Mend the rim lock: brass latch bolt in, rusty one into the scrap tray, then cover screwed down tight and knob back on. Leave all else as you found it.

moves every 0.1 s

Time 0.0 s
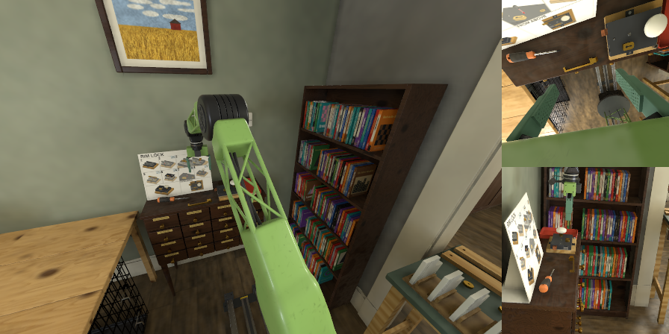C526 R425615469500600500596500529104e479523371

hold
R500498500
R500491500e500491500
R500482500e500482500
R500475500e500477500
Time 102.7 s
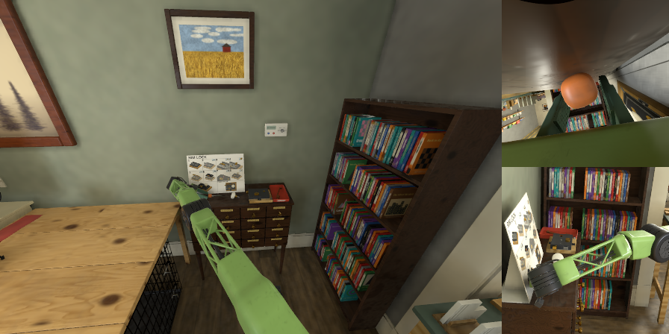C526 R421687507585551514484500599046e435641405

R501482500500500500526
R505473499500500501500
R510472499499500502500
R520476499499501504500
R528487498499502506500
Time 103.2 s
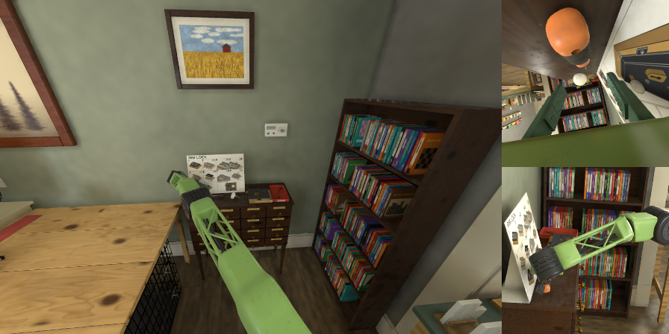C526 R426676506584553513484500599072e439621406

R534491498499502507500
R541492496499502508500
R549496496499503510500
R554498496499504511500
R552500496499504511500
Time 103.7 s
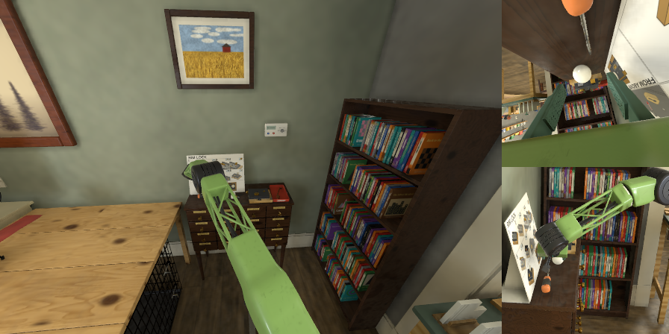C526 R449673505576565509489499599072e455588407

R545505496498503509500
R536508497499502507500
R522511499499501504500
R511508500
R504505501500500501500
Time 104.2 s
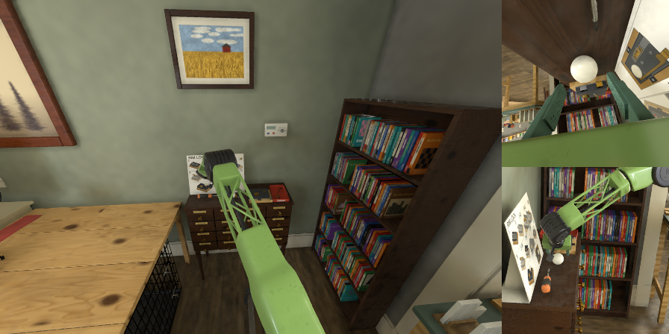C526 R466676503569572505492500600072e468577408

hold
hold
R500501500
hold
hold
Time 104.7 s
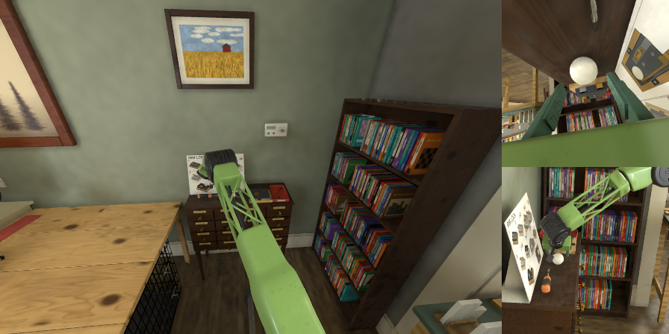C526 R466677503568573505492500600072e468577408

R504506500
R508513500
R509518501
R507517501
R505513500
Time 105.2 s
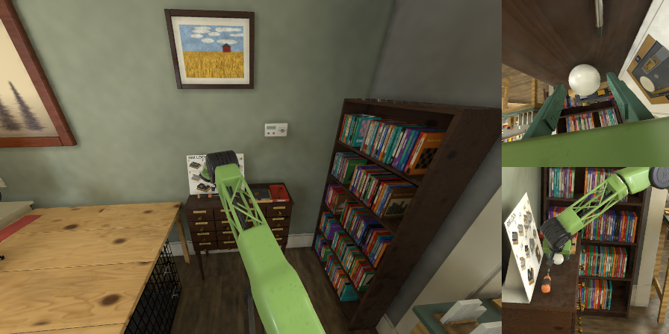C526 R470684504568573505492500600072e469580410

R504509500
R502505500
hold
hold
R500500500499500500460
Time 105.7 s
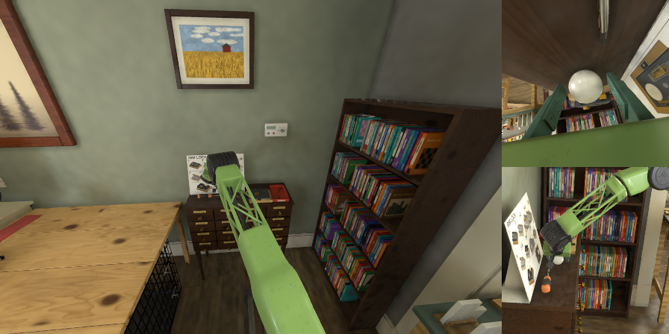C526 R471686504568573505492500600072e470581411

R500501500499500500460
R500501500500500500460
R500500500500500500460
R500499500500500500460
R500499500500501500490
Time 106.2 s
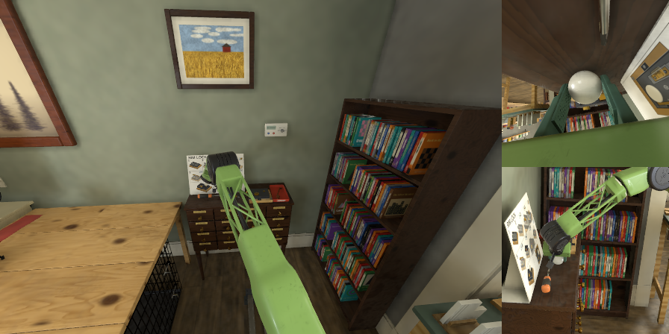C526 R471686504568573505492501600051e470581411

R500499500500501500490
R500500500500500500490
hold
hold
hold
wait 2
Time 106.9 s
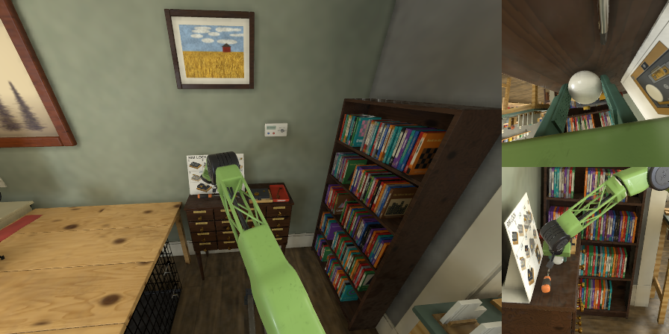C526 R471686504568573504493501600050e470581411

R500491500
R501481500500500502500
R510470501500500509500
R522465503499500517500
R535468503498500524500
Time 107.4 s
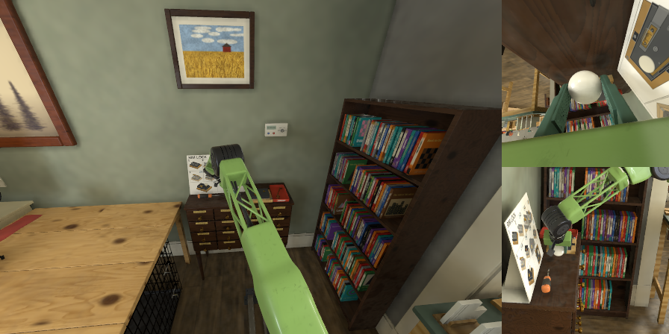C526 R475676504559581504493500600050e477569408

R541476504497500527500
R546482505497501529500
R547484505498501529500
R548486505498500529500
R548488505498500529500
